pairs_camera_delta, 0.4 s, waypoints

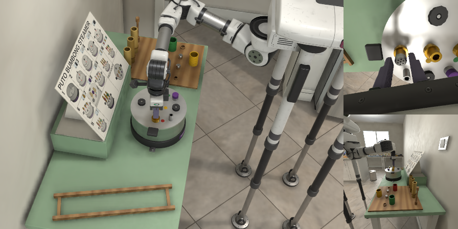R -61 -12 1692, -5 63 77, -3 -77 63, 31. Base. Camera 1481, 5 -63 -77

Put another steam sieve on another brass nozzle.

position x=+1 y=-8 z=-7 rotation rx=+0.1 ry=+0.0 rz=+0.0 grip=+10 | base forward=+0 left=+0 turn_left=+0.0
